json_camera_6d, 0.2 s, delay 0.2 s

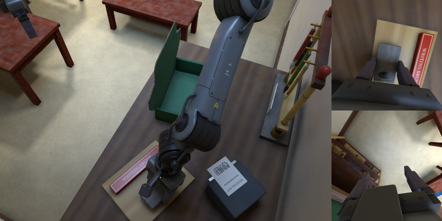R -496 -303 902, 0 54 84, -55 -70 46, 94. L -18 223 714, -18 67 72, -68 -61 40, 56. Base. Camera 760, 0 -54 -84
{"right": {"position": [-0.496, -0.303, 0.902], "rotation": [-0.837, 0.459, -0.297, -0.547, -0.703, 0.455], "gripper": 0.094}, "left": {"position": [-0.018, 0.223, 0.714], "rotation": [-0.709, 0.422, -0.565, -0.683, -0.612, 0.399], "gripper": 0.056}, "base": [0.000, 0.000, 0.000]}

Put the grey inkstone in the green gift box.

{"right": {"position": [-0.496, -0.303, 0.902], "rotation": [-0.837, 0.459, -0.298, -0.547, -0.703, 0.455], "gripper": 0.094}, "left": {"position": [-0.010, 0.163, 0.696], "rotation": [-0.645, 0.476, -0.598, -0.747, -0.558, 0.362], "gripper": 0.050}, "base": [0.000, 0.000, 0.000]}
